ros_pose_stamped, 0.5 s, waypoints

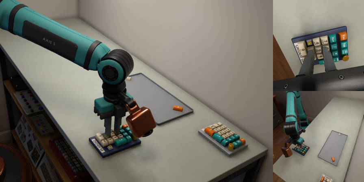R 491 -467 48, 0 0 -100, 100 10 0, 22. Camera 138 -1164 658, 45 73 -51, 87 -48 8
pose: {position: {x: 0.4913, y: -0.4675, z: 0.0484}, orientation: {x: -0.672, y: -0.740, z: 0.001, w: 0.000}}
gripper: {position: 0.0215}

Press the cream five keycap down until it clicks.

pose: {position: {x: 0.4910, y: -0.4669, z: 0.0499}, orientation: {x: -0.678, y: -0.735, z: -0.001, w: -0.001}}
gripper: {position: 0.0006}
